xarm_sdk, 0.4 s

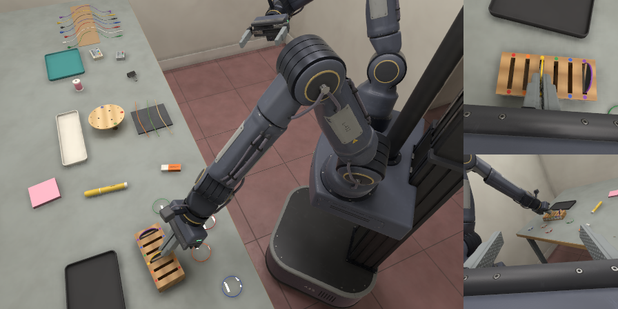R 444 -61 1077, -2 100 -7, 94 -1 -33, 110. L 421 562 861, 35 54 -77, 84 -55 0, 3. Camera 154 777 1609, 26 -58 -78, -90 -43 2
right.set_servo_cartesian([444.4, -60.6, 1077.1, -102.0, -70.3, 12.4])
right.set_gripper_position(850)
left.set_servo_cartesian([420.6, 561.6, 861.1, -179.9, -39.8, 56.5])
left.set_gripper_position(22)

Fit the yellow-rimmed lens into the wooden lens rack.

right.set_servo_cartesian([444.4, -60.5, 1077.0, -102.0, -70.3, 12.3])
left.set_servo_cartesian([420.6, 561.5, 853.7, -180.0, -39.8, 56.6])
left.set_gripper_position(0)
